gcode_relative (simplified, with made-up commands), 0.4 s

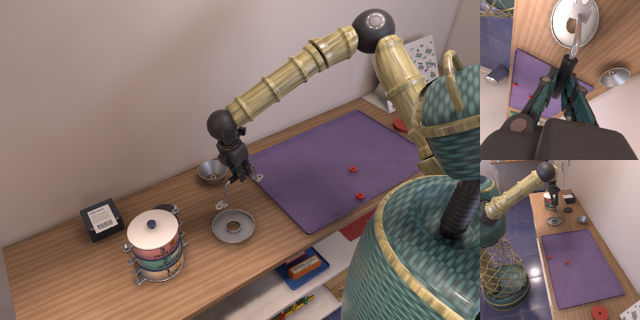R 661 -9 258, 1 -30 -95, 100 8 -1, 19. Base. Camera -46 583 1087, 59 -49 -65, -65 -76 -3

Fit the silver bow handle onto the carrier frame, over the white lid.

G91 G1 X25.9 Y88.4 Z23.8 A0.1 B-0.4 C1.0 S0.0
